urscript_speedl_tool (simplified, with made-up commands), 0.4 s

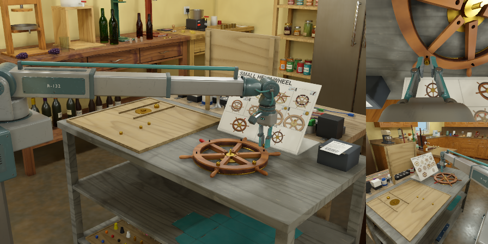R 321 643 1557, -1 100 0, -74 0 67, 14. Camera 703, 0 33 94, 100 0 0

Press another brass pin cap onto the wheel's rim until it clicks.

speedl(in_tool([0.000, 0.000, 0.006, 0.00, 0.00, 0.00]), a=5)
rq_move(236)
